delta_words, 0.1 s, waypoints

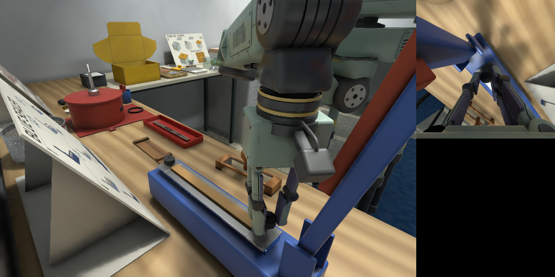R 84 235 234, 0 100 0, -100 0 -7, 22. Base. Camera 1161, 0 46 89, 100 0 0

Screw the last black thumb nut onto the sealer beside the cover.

R down 5 tipaway 0 close 4 B500500500
